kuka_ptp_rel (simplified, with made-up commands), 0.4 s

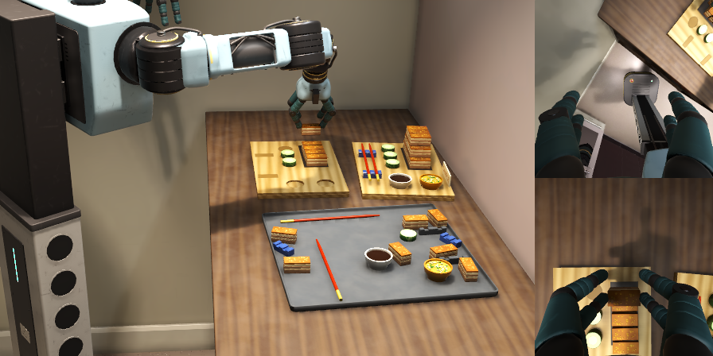R joints 94 22 -111 69 104 -54 79, 609 -70 88, 20 27 -94, 81 -59 0, 39, tips 19 -28 131, 19 28 131, -19 29 131, -19 -29 131. L joints 148 59 -117 122 -54 97 -32, 349 219 335, 0 0 -100, 0 -100 0, 112, tips 19 66 131, 19 -66 131, -19 -66 131, -19 66 131. Torso joints 733. Base. Camera -676 -1403 789, 59 69 -43, 76 -65 2

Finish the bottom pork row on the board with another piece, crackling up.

R: PTP_REL {A1 -0.10, A2 0.29, A3 0.00, A4 0.03, A5 0.00, A6 0.05, A7 -0.27}
R: GRIP(39.9)
R: SET_middle({middle_x 0.0, middle_y -1.1, middle_z -0.1})
R: SET_ring({ring_x 0.0, ring_y 2.8, ring_z -0.2})
